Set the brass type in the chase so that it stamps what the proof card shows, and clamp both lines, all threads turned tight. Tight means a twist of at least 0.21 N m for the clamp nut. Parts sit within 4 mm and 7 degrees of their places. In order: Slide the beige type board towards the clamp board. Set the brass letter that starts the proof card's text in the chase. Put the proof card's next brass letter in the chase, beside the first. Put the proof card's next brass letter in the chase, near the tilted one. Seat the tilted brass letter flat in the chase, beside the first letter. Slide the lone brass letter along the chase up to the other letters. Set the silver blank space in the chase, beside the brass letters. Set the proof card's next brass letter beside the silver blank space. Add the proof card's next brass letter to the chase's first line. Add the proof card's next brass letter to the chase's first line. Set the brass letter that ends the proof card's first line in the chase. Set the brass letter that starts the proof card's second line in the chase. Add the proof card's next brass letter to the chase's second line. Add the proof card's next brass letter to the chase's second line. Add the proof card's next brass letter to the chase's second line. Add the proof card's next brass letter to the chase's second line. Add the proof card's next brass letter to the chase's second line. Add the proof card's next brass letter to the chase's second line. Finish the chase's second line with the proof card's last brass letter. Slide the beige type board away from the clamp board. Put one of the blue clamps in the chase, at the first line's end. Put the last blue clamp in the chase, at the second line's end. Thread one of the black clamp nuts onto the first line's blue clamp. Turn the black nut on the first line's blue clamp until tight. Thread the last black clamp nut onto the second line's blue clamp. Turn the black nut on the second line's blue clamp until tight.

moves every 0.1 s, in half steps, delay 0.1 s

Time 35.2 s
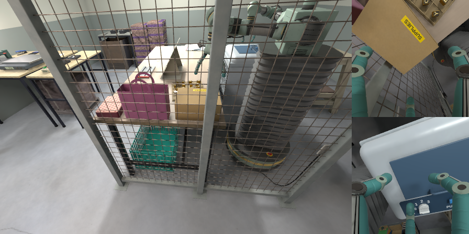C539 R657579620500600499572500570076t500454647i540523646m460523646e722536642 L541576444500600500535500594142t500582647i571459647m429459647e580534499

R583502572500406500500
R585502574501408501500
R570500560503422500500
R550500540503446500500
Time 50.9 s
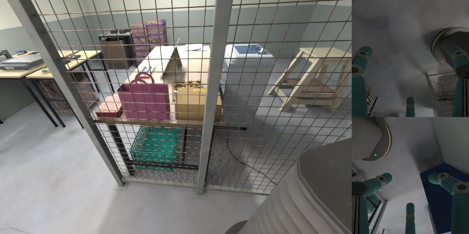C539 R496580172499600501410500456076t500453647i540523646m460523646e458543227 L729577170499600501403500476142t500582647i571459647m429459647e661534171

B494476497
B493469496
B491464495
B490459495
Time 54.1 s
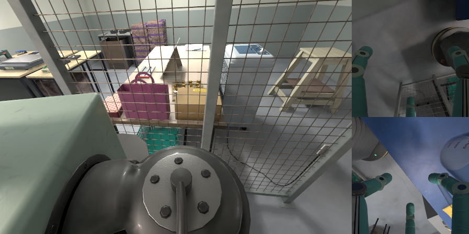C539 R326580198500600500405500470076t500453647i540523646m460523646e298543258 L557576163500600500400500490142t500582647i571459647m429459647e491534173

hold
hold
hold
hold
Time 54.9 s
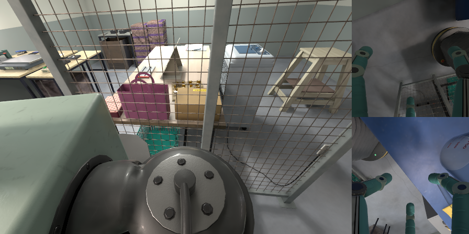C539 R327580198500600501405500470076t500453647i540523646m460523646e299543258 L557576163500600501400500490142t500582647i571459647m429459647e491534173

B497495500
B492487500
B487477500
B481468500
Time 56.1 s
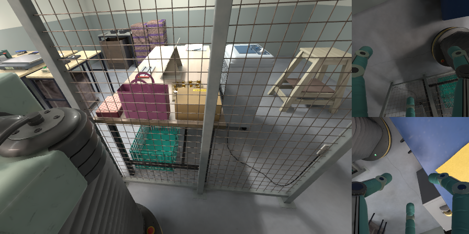C539 R276580222500600500405500470076t500453647i540523646m460523646e248543282 L507576187500600500400500490142t500582647i571459647m429459647e440534197

B464440500
R504496501 B466443500
B469447500
B472453500
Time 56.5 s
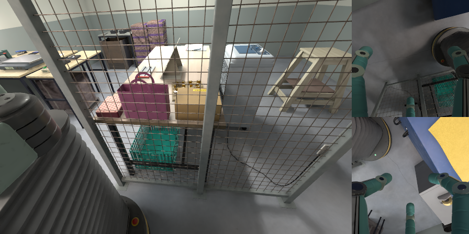C539 R254580232500600500405500470076t500453647i540523646m460523646e229543291 L484576198500600500400500490142t500582647i571459647m429459647e421534206

B476459500
B481467500
B486475500
B490484500
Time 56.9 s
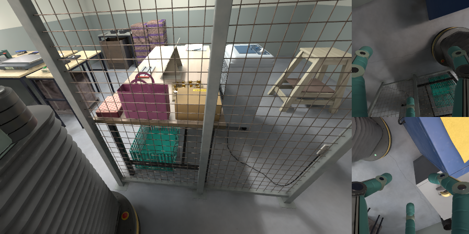C539 R236580240500600500405500470076t500453647i540523646m460523646e208543300 L466575206500600500400501490142t500582647i571459647m429459647e401534216

B495492500
B497494499
B495489496
B489480493
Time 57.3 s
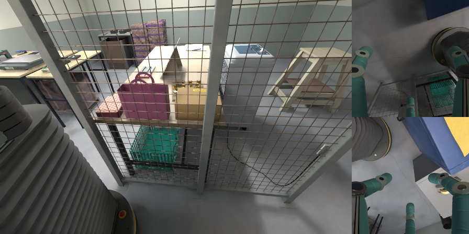C539 R234580242499600501405499470076t500453647i540523646m460523646e204543302 L464577206500600501400500491142t500582647i571459647m429459647e396534217

B484470489
B479461486
B475453483
B472448481
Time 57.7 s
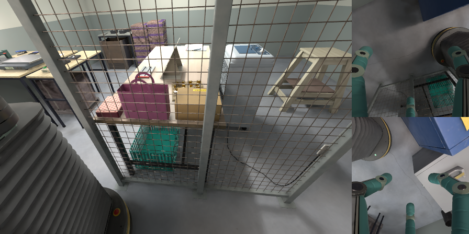C539 R214580254500600500403500474076t500453647i540523646m460523646e188543316 L443576209500600500400500495142t500582647i571459647m429459647e376534222

B470443480
B468440479
B466438478
B465437477
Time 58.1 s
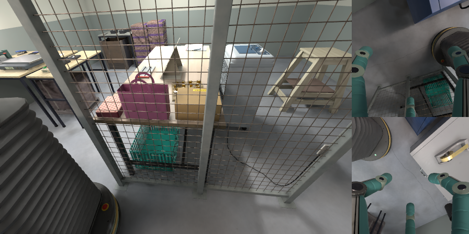C539 R185580272500600501402500479076t500453647i540523646m460523646e163543336 L411576214500600501400500500142t500582647i571459647m429459647e346534232

B466437477
B468440478
B470444479
B472449481
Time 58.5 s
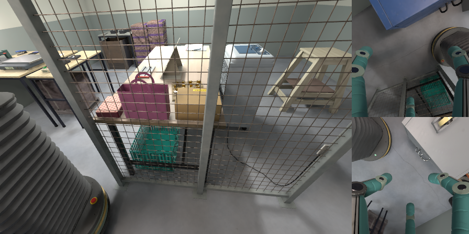C539 R157581294500600500401500486076t500453647i540523646m460523646e139543358 L378575222501600500400501507142t500582647i571459647m429459647e315534243

B476455484
B480463487
B485471490
B489480493
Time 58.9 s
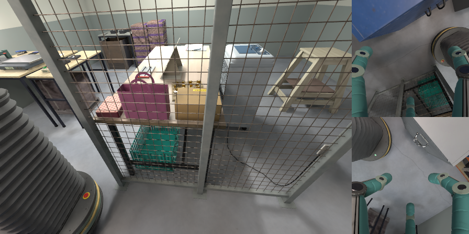C539 R140580309500600500401500490076t500453647i540523646m460523646e124543373 L358575229501600500401500511142t500582647i571459647m429459647e296534251

B495489496
B497496496
B496496491
B491492481
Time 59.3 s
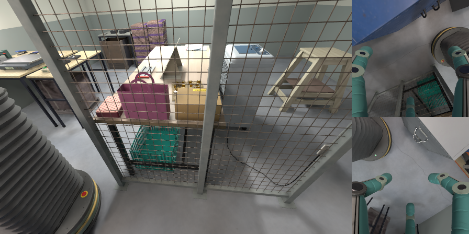C539 R137580313500600501400500491076t500453647i540523646m460523646e122543378 L354577228500600501401500512142t500582647i571459647m429459647e291534253

B486487471
B481483462
B476479453
B472476445
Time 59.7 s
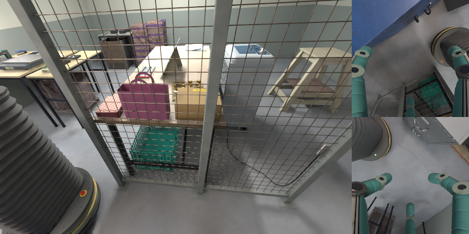C539 R127580335500600501400500502076t500453647i540523646m460523646e119543402 L334576229500600500403500523142t500582647i571459647m429459647e274534260

B468473438
B464471431
B461468425
B459467421
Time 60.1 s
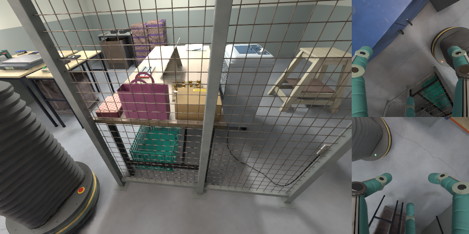C539 R116580378500600501402500521076t500453647i540523646m460523646e121543445 L299576233500600501409500541142t500582647i571459647m429459647e246534276

B457465418
B456464415
B455463413
B455464414
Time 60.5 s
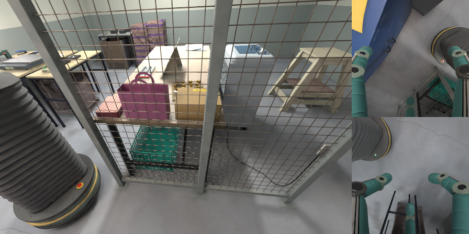C539 R113580433500600500410500544076t500453647i540523646m460523646e135543497 L257576249501600500421500561142t500582647i571459647m429459647e215534303

B456465415
B457466417
B459467421
B462468426
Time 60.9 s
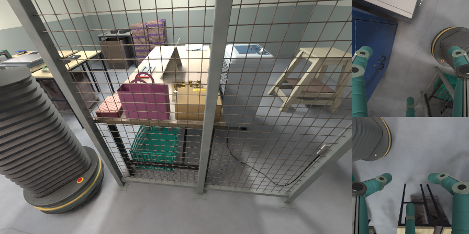C539 R122580480500600500421500561076t500453647i540523646m460523646e153543532 L224576271501600500436500577142t500582647i571459647m429459647e197534327

B465470431
B468473437
B472476445
B477480454
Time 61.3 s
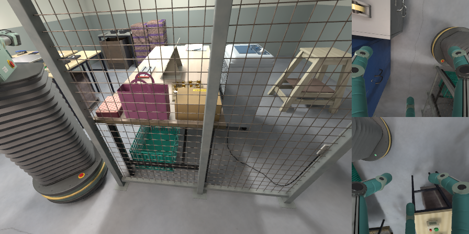C539 R141580525500600500436500577076t500453647i540523646m460523646e186543574 L197576299501600500453500588142t500582647i571459647m429459647e181534364

B481484463
B486488472
B491491481
B496496491
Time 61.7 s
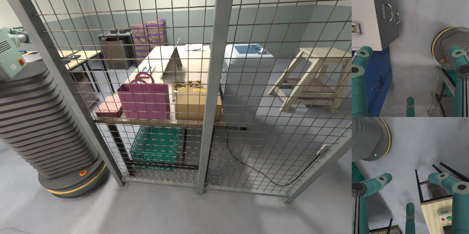C539 R152580542500600500443500582076t500453647i540523646m460523646e200543587 L188576312501600500461500592142t500582647i571459647m429459647e177534378

hold
hold
hold
hold
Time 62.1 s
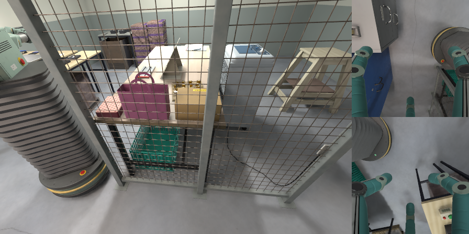C539 R152580542501600500443500582076t500453647i540523646m460523646e201543587 L187576312501600500461500592142t500582647i571459647m429459647e177534379

hold
hold
hold
hold
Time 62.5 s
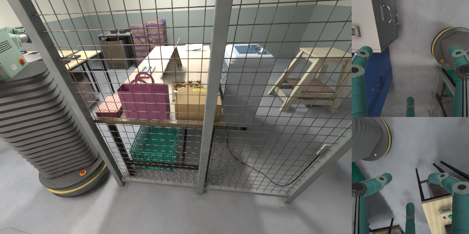C539 R152580543500600500443500582076t500453647i540523646m460523646e201543587 L187576312501600500461500592142t500582647i571459647m429459647e177534379

hold
L503498500 B500499496
B499497489
B498494479
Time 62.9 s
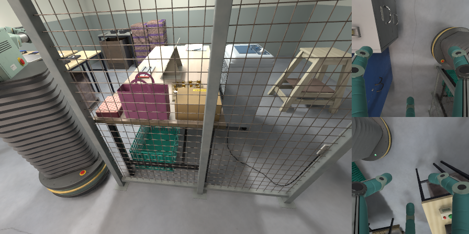C539 R153580544500600501444500583076t500453647i540523646m460523646e203543589 L185576313500600500462500593142t500582647i571459647m429459647e176534380

B496491470
L503496503 B495488460
B494485452
B493483444
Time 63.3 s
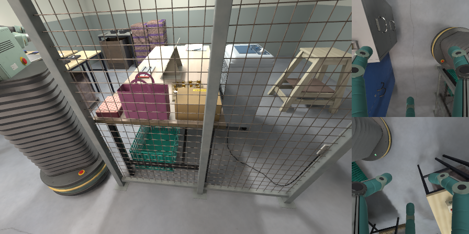C539 R163580559500600500453500588076t500453647i540523646m460523646e218543598 L171576327500600500473500596142t500582647i571459647m429459647e169534394

B492481437
B492479430
B491477424
B490476420
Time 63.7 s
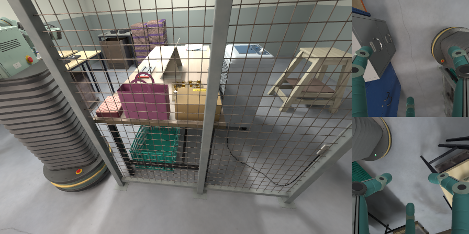C539 R186580584501600500471500596076t500453647i540523646m460523646e247543612 L148576354501600500492500600142t500582647i571459647m429459647e159534421

B489476417
B489475415
B489474414
R503496497 B489474414
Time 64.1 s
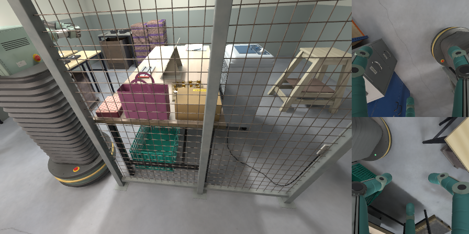C539 R220580608500600500495500600076t500453647i540523646m460523646e286543620 L128576394501600500516500599142t500582647i571459647m429459647e155534456

B489475415
B489476417
B490477421
B491478425
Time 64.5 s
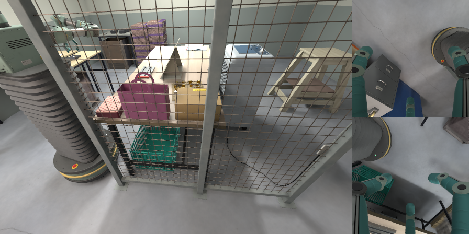C539 R258580623500600500519500598076t500453647i540523646m460523646e325543619 L118576436500600499539500592142t500582647i571459647m429459647e159534490

B491480431
B492481437
B493483445
B495486453
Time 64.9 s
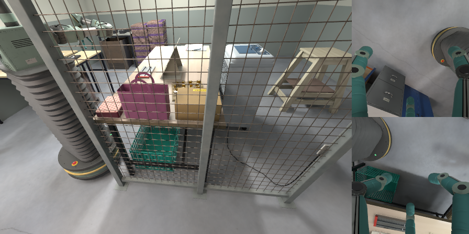C539 R290580628500600500536500593076t500453647i540523646m460523646e354543612 L118576470500600499555500584142t500582647i571459647m429459647e167534515

B496489462
B497491470
B497494480
B499497490
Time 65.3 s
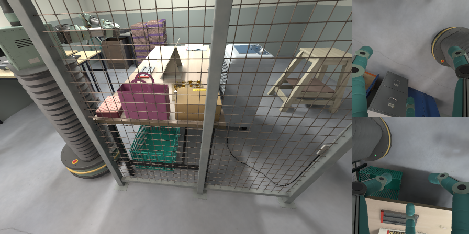C539 R304580628500600500544500590076t500453647i540523646m460523646e366543607 L120576486500600499562500579142t500582647i571459647m429459647e172534525

B500499495
B500497490
B500495481
B501492471
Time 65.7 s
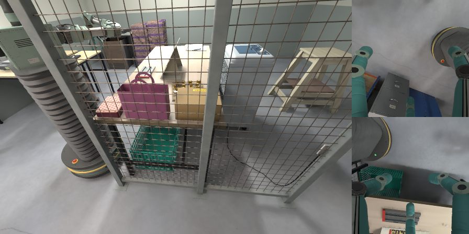C539 R309580627501600500547500588076t500453647i540523646m460523646e372543604 L120576492501600500565500576142t500582647i571459647m429459647e175534531

B501489462
B501486452
B501484444
B501482437
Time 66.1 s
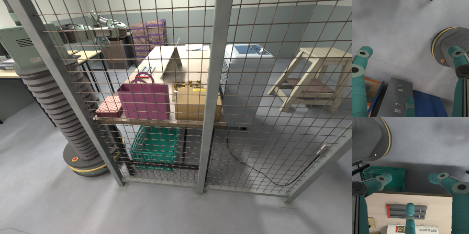C539 R330580627500600500558500581076t500453647i540523646m460523646e389543595 L124576517500600500574500567142t500582647i571459647m429459647e184534549

B500481431
B500479425
B500478421
B501477417
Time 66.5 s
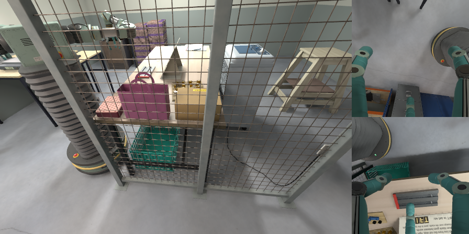C539 R361580619500600500574500567076t500453647i540523646m460523646e412543575 L138576554500600499586500550142t500582647i571459647m429459647e203534573

B500476415
B500475414
B500476414
B501476415
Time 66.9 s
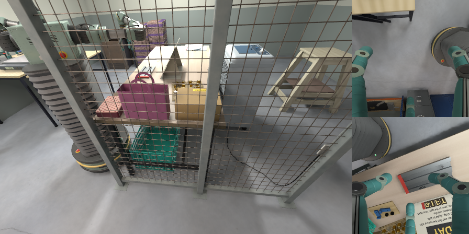C539 R396580602500600499588500547076t500453647i540523646m460523646e434543547 L163576594500600499596500528142t500582647i571459647m429459647e230534596

B501477417
B500478421
B500479425
B501480431
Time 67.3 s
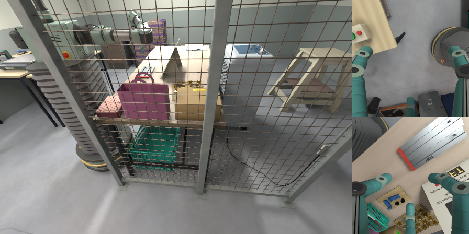C539 R422580579500600499597500526076t500453647i540523646m460523646e448543517 L194576624500600499600500505142t500582647i571459647m429459647e260534610

B501482437
B500485445
B500487453
B501489461
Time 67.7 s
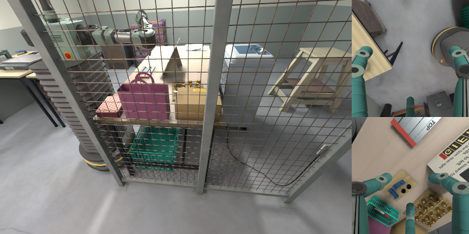C539 R438580559500600499599500510076t500453647i540523646m460523646e453543494 L220576640500600499599500489142t500582647i571459647m429459647e283534617

B501492470
B500495480
B500497490
hold
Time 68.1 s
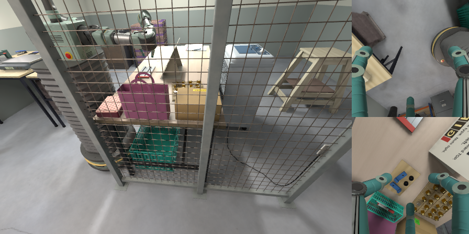C539 R444580550500600500600500504076t500453647i540523646m460523646e454543485 L231576646500600499598500483142t500582647i571459647m429459647e292534618

hold
hold
hold
hold
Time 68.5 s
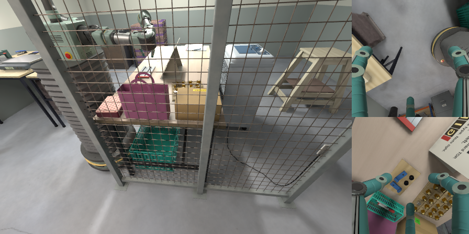C539 R443580550500600499600500504076t500453647i540523646m460523646e454543485 L231576646500600500598500483142t500582647i571459647m429459647e292534618

hold
Re501488501
Re501480496
Re501470496
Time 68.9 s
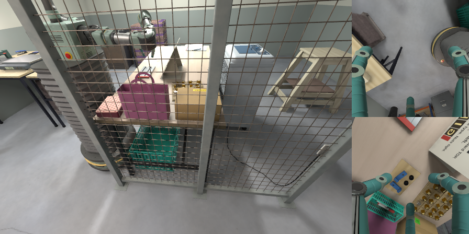C539 R444580550500600499600500503076t500453647i540523646m460523646e454543485 L231576646500600500598500483142t500582647i571459647m429459647e292534618

hold
Re499472496 Le499500499
Re497468494
Re497466497
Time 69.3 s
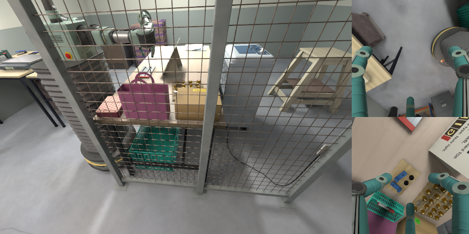C539 R444580550500600499600500504076t500453647i540523646m460523646e454537483 L231576646500600500598500483142t500582647i571459647m429459647e292534618

Re497466500
Re497466497
Re497468497
Re496464499
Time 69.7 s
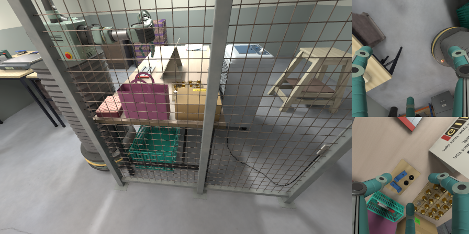C539 R443580550500600499600500504076t500453647i540523646m460523646e453531482 L231576646500600500598500483142t500582647i571459647m429459647e292534618

Re496464499
Re496464499
Re494460500
Re494462500
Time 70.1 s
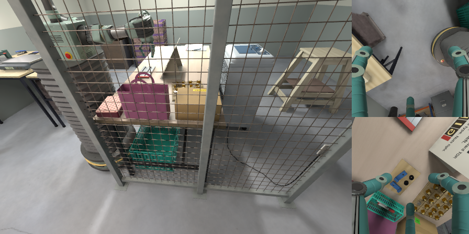C539 R443580550500600499600500504076t500453647i540523646m460523646e452525481 L231576646500600500598500483142t500582647i571459647m429459647e292534618

hold
hold
hold
hold
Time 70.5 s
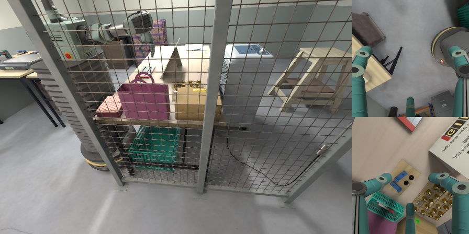C539 R443580550500600499600500504076t500453647i540523646m460523646e452522481 L231576646500600500598500483142t500582647i571459647m429459647e292534618

R503502491500504500500
R511508483500508497500
R532526464501522496500
R551542444503534491500
R571560424503548489500
